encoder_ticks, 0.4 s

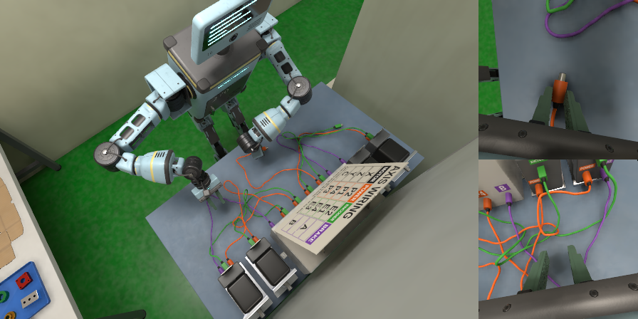R joints 105 83 -92 131 54 -62 57, 469 -371 134, 57 0 -82, 0 -100 0, 31. L joints 109 -9 -111 88 92 -94 164, 356 -25 20, -4 44 -90, 91 -36 -21, 20. Torso joints 439. Base. Camera 808 -450 1198, -37 23 -90, 65 76 -7
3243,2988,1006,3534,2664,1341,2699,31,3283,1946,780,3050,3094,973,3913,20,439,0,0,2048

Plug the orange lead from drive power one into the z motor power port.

3245,2989,1007,3534,2665,1341,2698,31,3291,1930,778,3042,3106,975,3918,0,438,0,0,2048
